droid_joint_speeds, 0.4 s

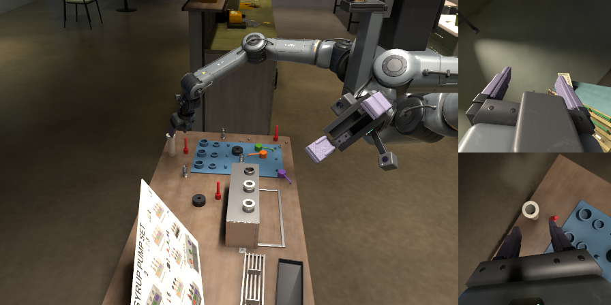R joints 91 34 -124 59 -60 -12 -2, 648 -465 928, 25 -42 -87, -86 -51 0, 57. L joints 20 129 -5 130 -65 -62 116, 434 584 1490, 64 74 22, 55 -25 -80, 94. Torso joints 477. Base. Camera 671 1030 1748, -14 -84 -53, -99 15 3

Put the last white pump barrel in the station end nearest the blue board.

[-0.07, 0.00, 0.07, -0.23, 0.08, 0.02, -0.26, 0.39, 0.00, 0.00, 0.01, 0.00, 0.00, 0.01, 0.00, 0.00, -0.004, 0.000, 0.000, 0.000]
